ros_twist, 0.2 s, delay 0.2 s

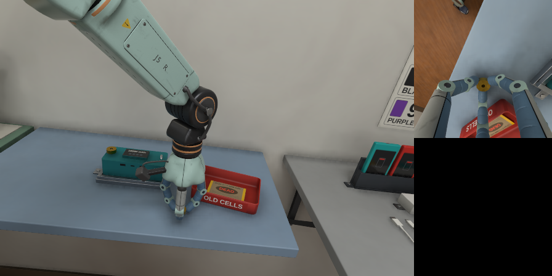R 396 -344 873, 0 0 -100, 100 -4 0, 19, tips 0 -17 146, 15 9 146, -16 9 146. Camera -53 -348 1275, 90 -7 -44, -2 -99 12

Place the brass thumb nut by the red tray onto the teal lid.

twist: {linear: {x: 0.009, y: 0.007, z: 0.130}, angular: {x: 0.00, y: 0.00, z: 0.13}}
gripper: {position: 0.004}
thumb: {thumb_x: 0.000, thumb_y: 0.000, thumb_z: 0.000}
index: {index_x: 0.000, index_y: 0.000, index_z: 0.000}
middle: {middle_x: 0.000, middle_y: 0.000, middle_z: 0.000}
